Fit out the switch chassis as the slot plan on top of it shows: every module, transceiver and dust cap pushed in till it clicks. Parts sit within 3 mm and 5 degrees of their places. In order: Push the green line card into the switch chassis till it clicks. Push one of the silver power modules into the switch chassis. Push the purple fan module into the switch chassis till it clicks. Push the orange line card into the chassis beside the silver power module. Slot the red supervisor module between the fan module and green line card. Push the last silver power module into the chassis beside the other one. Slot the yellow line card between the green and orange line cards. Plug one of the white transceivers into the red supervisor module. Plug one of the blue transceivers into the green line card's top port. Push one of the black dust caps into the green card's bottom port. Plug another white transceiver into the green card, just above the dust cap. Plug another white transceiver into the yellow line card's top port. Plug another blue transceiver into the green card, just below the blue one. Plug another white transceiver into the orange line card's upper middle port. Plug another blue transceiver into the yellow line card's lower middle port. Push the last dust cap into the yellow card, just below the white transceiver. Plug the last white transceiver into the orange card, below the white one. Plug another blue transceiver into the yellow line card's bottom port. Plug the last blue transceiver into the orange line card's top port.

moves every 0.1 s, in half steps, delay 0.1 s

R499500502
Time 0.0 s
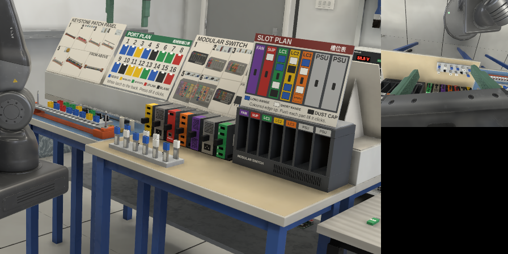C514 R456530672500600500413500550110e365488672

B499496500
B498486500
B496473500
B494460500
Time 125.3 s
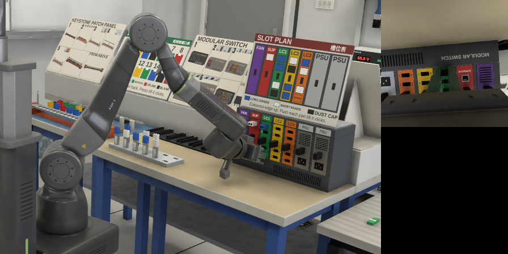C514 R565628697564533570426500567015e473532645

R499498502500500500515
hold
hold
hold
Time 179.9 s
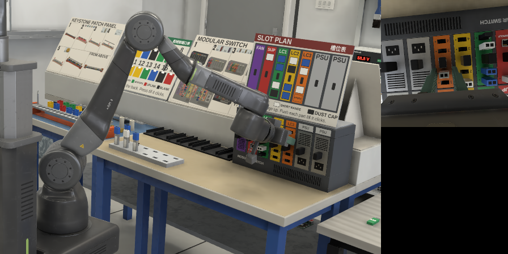C514 R581610682563534570426500567030e471531640

R448498459498500503500
R439500468494500505500
R431502494488498511500
R426506520480498518500
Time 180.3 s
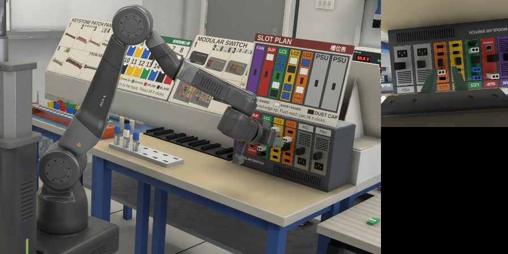C514 R570611675562538568426500567030e463527637

R417508540475500522500
R410508547473500525500
R405508547472500527500
R405508547470500526500
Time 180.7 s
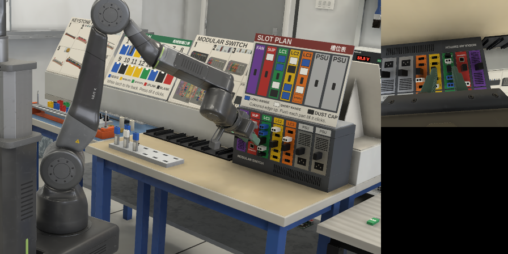C514 R552613683554559560426499567030e447522642

R405506547470500526500
R406506545470500526500
R405506544470500526500
R405506544470502526500
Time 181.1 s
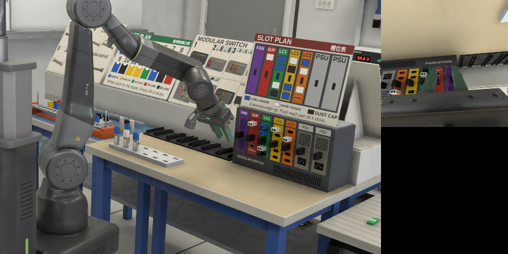C514 R532614693541579545426500567030e433519644

R405506544470502526500
R405506544472500527500
R405504544472500527500
R405504544471500529500
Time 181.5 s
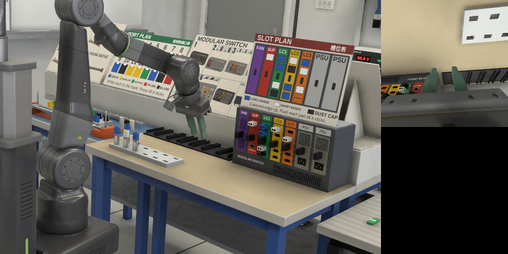C514 R512615702525593526426501567030e427518644

R405504544471500529500
R405504544474500528500
R403504543474500528500
R402502544471500529500
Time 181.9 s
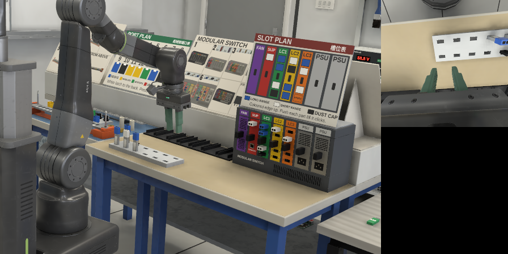C514 R491616711506600506426501567030e427519649

R402500544471500529500
R405500544474500528500
R412502539476500527500
R426504534479500524500
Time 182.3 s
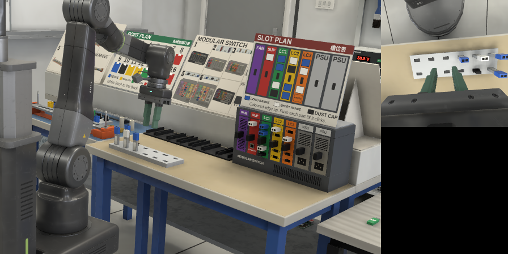C514 R471616720488598485426501567030e429520659

R447512524486500517500
R468518515492500512500
R484514506
hold
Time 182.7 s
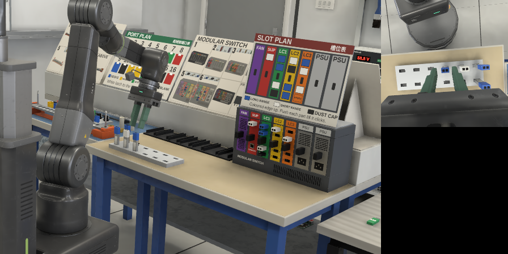C514 R461619725478594475426500567030e430523668

hold
hold
hold
hold
R502498497
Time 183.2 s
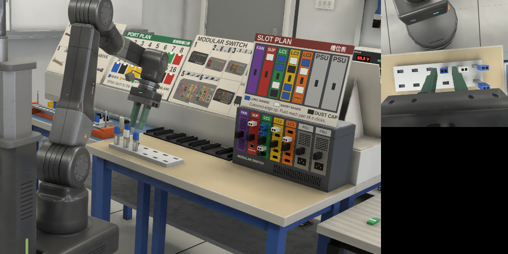C514 R461619725477594475426500567030e431523669

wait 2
R498500499
hold
R498502499
R498512499
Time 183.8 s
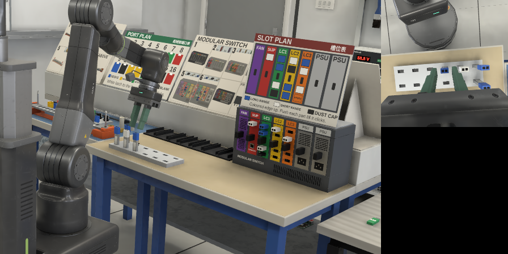C514 R461619725477594475426500567030e431523669

R501524498
R501530498
R499528497
R498524499
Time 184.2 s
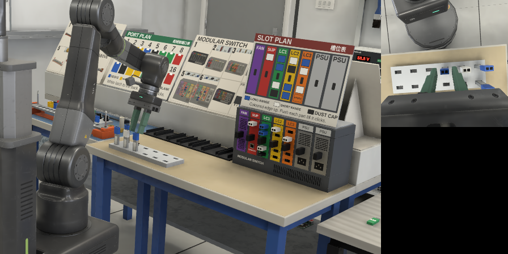C514 R461624725477594475426500567030e431524670

R498520499
hold
hold
R501498498500500500470
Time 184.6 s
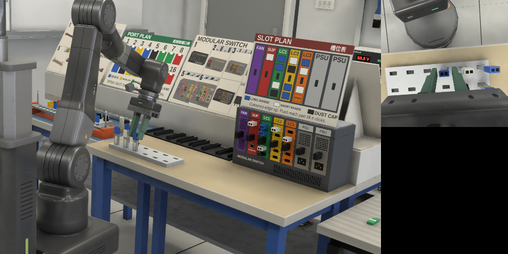C514 R461628725477594475426500567030e432524672

hold
hold
hold
hold
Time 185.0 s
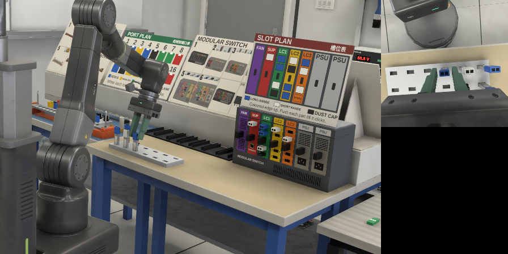C514 R461628725477594475426500567021e432524673

R498500499
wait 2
R498476499
R502454497
R515448489506500495500
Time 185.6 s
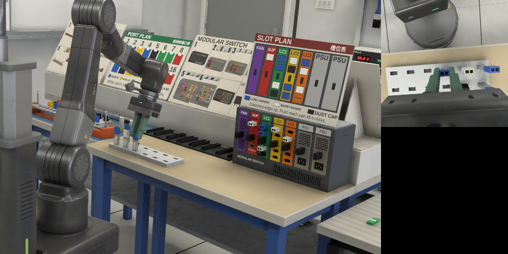C514 R461626725477594475426500567018e432524672

R532462481511500488500
R550480469517500482500
R565498462521500480500
R573506458526500476500
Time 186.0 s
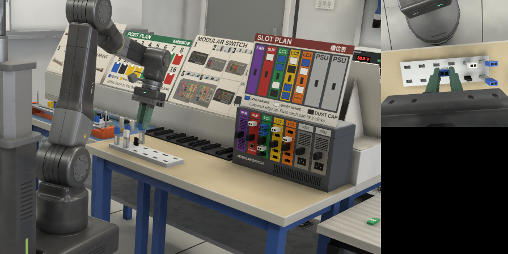C514 R468618721484597482426500567018e430521663

R575508457527500475500
R577506455527500475500
R578506457528500473500
R577506455528500473500
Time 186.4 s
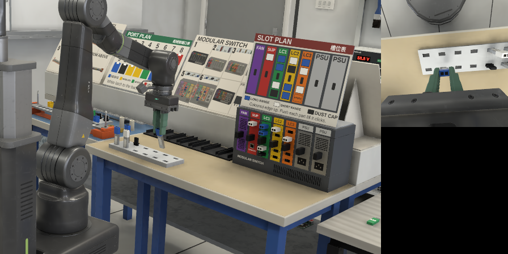C514 R484620712500600501426499567018e427519651

R577506455528500473500
R578504457527500475500
R578504457527500475500
R577504455528500473500
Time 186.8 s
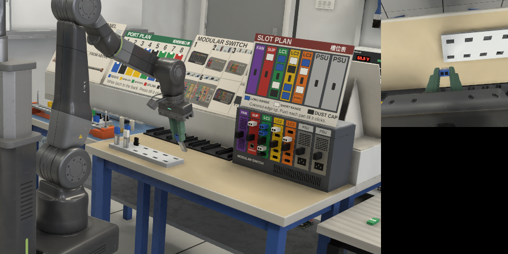C514 R500621703518596522426499567018e425518644

R578502454526502472500
R578500454526502472500
R577502455527500475500
R577502455527500475500
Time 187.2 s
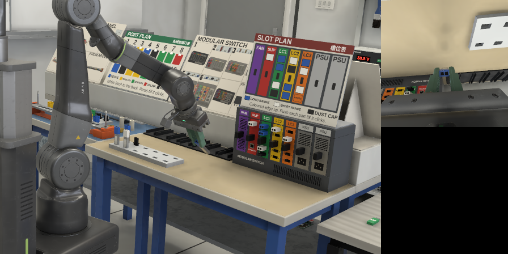C514 R517622694536584540426500567018e426518642

R577502455527500475500
R575500454527500475500
R575500454527500475500
R577498455527500475500
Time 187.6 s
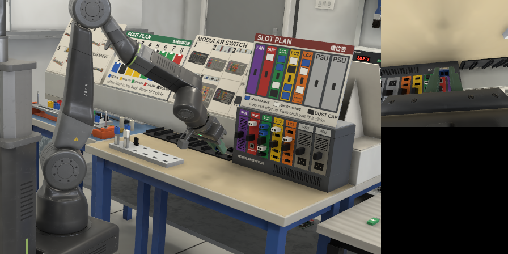C514 R533623684550567555426499567018e436519642

R574498456527500475500
R566496460526500476500
R560496469522500479500
R559496492516500484500
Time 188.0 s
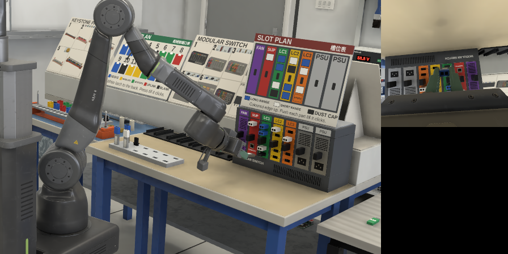C514 R549622675560545566426499567018e453523637

R556498517511500488500
R541498528
R526498525
R511498515
